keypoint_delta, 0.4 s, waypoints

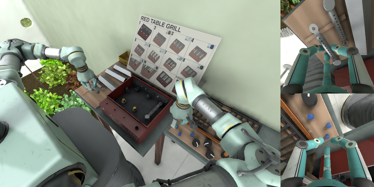R 142 620 329, 0 100 -1, -98 0 18, 23, tips 0 -20 146, 17 10 147, -17 9 146. L -347 628 590, 0 100 0, 68 0 73, 17, tips 0 20 146, 12 -9 145, -13 -8 145. Base. Camera 676, -5 77 64, 100 7 0

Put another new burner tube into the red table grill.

R500500500504500499495500501t500500500i500500500m500500500 L554438478495499482508500514t500491496i495506497m504506497 B500500500
